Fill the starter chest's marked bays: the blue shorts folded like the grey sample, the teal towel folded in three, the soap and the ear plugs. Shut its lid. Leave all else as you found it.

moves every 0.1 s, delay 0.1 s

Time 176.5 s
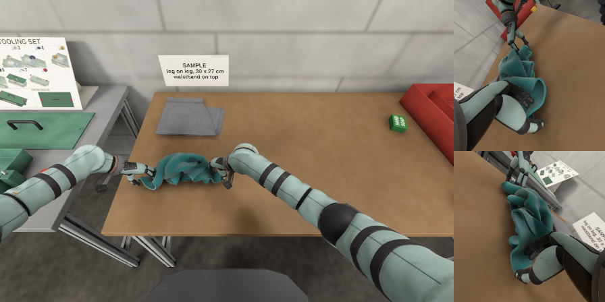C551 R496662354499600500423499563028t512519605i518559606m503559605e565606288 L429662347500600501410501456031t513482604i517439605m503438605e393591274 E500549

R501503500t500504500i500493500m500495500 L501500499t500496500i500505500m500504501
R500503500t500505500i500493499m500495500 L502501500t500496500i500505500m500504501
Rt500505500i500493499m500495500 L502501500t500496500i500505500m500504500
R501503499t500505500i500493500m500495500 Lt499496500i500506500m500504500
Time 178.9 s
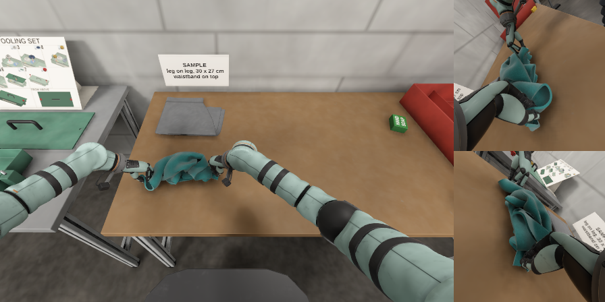C551 R496659354500600500423500563000t512537604i517537603m503544605e567606288 L431659347500600500410500456000t513469605i518458605m503458603e392588273 E500549

R509479495 L505479497
R509479495 L505479498
R509479496 L505479498
R508480496 L505479498e494487502
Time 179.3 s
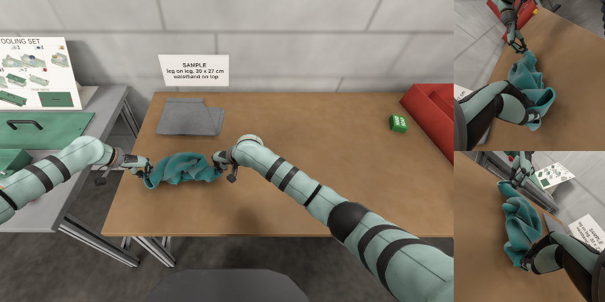C551 R500651352500600500423500563000t512537604i517537603m503544605e572606288 L433650347500600500410500456000t514469605i518458605m503458603e389583273 E500549

R508479496 L506479498
R509479496 L505478498
R509479495 L505479498
R509479495 L505479498
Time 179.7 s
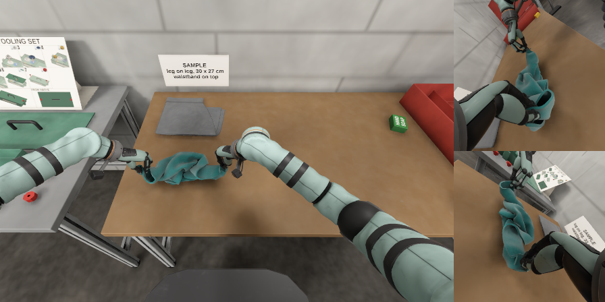C551 R503643351500600500423500564000t512537604i517537603m503544605e576605288 L435643346500600500410500456000t514469605i518458605m503458603e387579273 E500549

R509480496 L506479498
R508482497 L505481498
R507484497 L504484498
R505487497 L503487498
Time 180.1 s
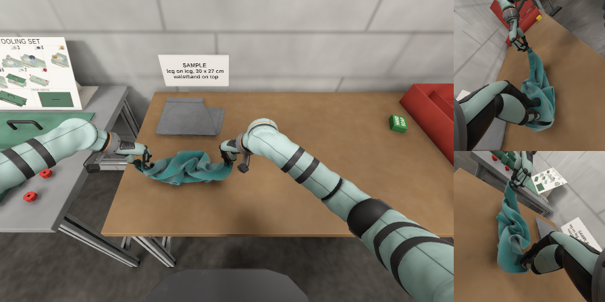C551 R506634349500600500423500563000t512537604i517537603m503544605e581603289 L437634346500600500410500456000t514469605i518458605m503458603e384574273 E500549

R504491497 L503490499
R503495498 L502494499
R502497499
R501498499
